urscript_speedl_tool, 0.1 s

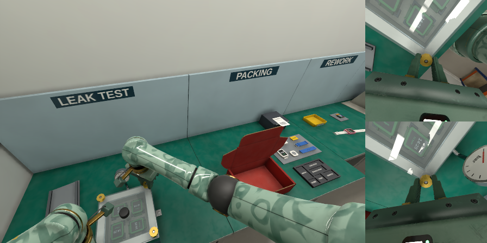R -145 586 323, 1 100 1, -90 0 43, 26. L -254 586 108, 0 100 -1, 67 0 -74, 26. Base. Camera 679, 0 63 77, 100 0 0

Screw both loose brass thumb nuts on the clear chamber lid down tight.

speedl(in_tool([0.000, 0.000, 0.000, 0.00, 0.00, 0.00]), a=5) # right
rq_move(220) # right
speedl(in_tool([-0.001, 0.000, 0.000, 0.00, 0.10, 0.38]), a=5) # left
rq_move(220) # left
set_base([0.000, 0.000, 0.00])
